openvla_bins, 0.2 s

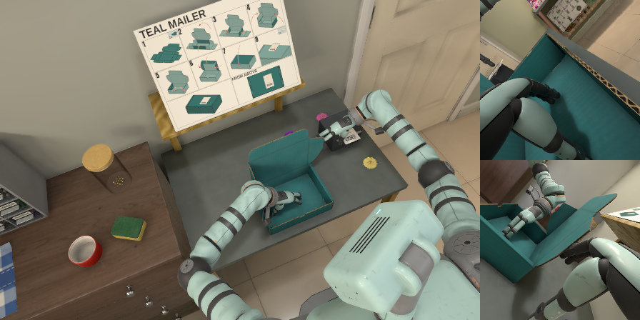R 307 -56 1183, -26 62 74, -91 9 -40, 81, tips 13 -11 103, 18 89 104, 4 90 106. L 163 166 1190, 15 51 85, -90 42 -10, 81, tips 13 11 103, 18 -89 104, 3 -90 105. Base. Camera 1876, -12 -54 -84

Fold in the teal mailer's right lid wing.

133 139 124 125 120 124 255 128 128 128 128 128 128 128 128 128 128 128 128 128 128 128 255 128 128 128 128 128 128 128 128 128 128 128 128
